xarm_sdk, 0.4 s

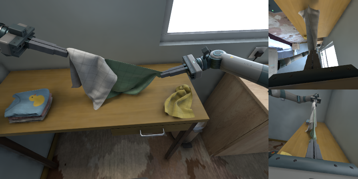R 613 -190 967, 0 95 -30, 100 0 0, 2. L 586 223 1135, -1 -91 -41, 100 -1 -1, 2. Base. Head -5 49. Camera 133 -6 1419, 65 -5 -75, -8 -100 0
right.set_servo_cartesian([613.5, -190.4, 966.6, 179.6, -72.5, 90.4])
right.set_gripper_position(12)
left.set_servo_cartesian([586.1, 222.7, 1134.6, -178.8, 65.8, 90.7])
left.set_gripper_position(14)
base.move(0.0, 0.0, 0.0)
head.move(-4.6, 48.7)

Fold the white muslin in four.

right.set_servo_cartesian([614.0, -197.4, 963.7, 179.9, -72.1, 89.8])
right.set_gripper_position(0)
left.set_servo_cartesian([586.7, 230.0, 1138.6, -179.1, 66.3, 90.7])
left.set_gripper_position(0)
base.move(-0.1, 0.0, 0.0)
head.move(-4.7, 48.7)
